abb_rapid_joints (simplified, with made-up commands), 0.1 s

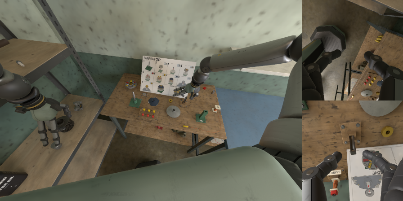R joints -63 134 32 100 -45 3 73, 561 -369 928, 18 -3 -98, 39 92 5, 40, tips 0 -30 145, 23 101 130, 0 27 146, -23 101 130. L joints 139 66 -133 128 -81 15 -42, 405 349 1077, 1 0 -100, 99 -14 1, 44, tips 0 32 145, 23 -103 129, 0 -30 146, -23 -103 129. Torso joints 797. Base. Head -10 53. Camera 128 -13 1516, 59 -11 -80, -18 -98 0
T_ROB_R: MoveAbsJ [-62.8,133.6,32.0,100.4,-44.5,3.1,72.9], v10, fine, tool0;
T_ROB_R: g_MoveTo 39.5;
T_ROB_R: Set_thumb [0.0,-30.1,144.8];
T_ROB_R: Set_index [23.0,101.3,130.4];
T_ROB_R: Set_middle [0.0,27.1,146.4];
T_ROB_R: Set_ring [-23.0,101.3,130.4];
T_ROB_L: MoveAbsJ [138.7,66.0,-133.1,128.3,-80.9,15.1,-41.6], v10, fine, tool0;
T_ROB_L: g_MoveTo 44.1;
T_ROB_L: Set_thumb [0.0,32.0,144.7];
T_ROB_L: Set_index [23.0,-102.9,128.8];
T_ROB_L: Set_middle [0.0,-29.8,146.2];
T_ROB_L: Set_ring [-23.0,-102.6,129.2];
Set_torso [797.4];
Set_base [0.0,0.0,0.0];
Set_head [-10.1,52.7];

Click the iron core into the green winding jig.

T_ROB_R: MoveAbsJ [-65.1,134.1,32.0,99.5,-42.8,2.1,73.0], v150, fine, tool0;
T_ROB_R: g_MoveTo 30.9;
T_ROB_R: Set_thumb [0.0,-25.1,144.8];
T_ROB_R: Set_index [23.0,103.3,129.1];
T_ROB_R: Set_middle [0.0,22.1,146.4];
T_ROB_R: Set_ring [-23.0,103.3,129.1];
T_ROB_L: MoveAbsJ [138.7,66.1,-133.1,128.4,-80.9,15.1,-41.6], v10, fine, tool0;
T_ROB_L: g_MoveTo 44.2;
T_ROB_L: Set_thumb [0.0,31.1,144.6];
T_ROB_L: Set_index [23.0,-102.6,128.1];
T_ROB_L: Set_middle [0.0,-29.6,146.1];
T_ROB_L: Set_ring [-23.0,-102.9,129.4];
